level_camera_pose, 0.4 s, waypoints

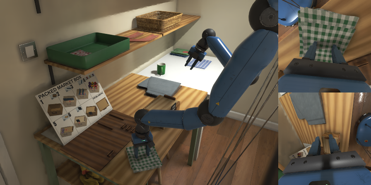R 318 519 1294, -35 91 20, 79 40 -47, 30. L 17 800 815, 0 100 0, -96 0 -28, 50. Base. Camera 815, 0 48 88, 100 0 0
R580630573465591520579540453030 L504700454500600500404500472050 B500500500

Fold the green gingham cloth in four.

R580630573465592520579540453030 L505700453500600500400500494050
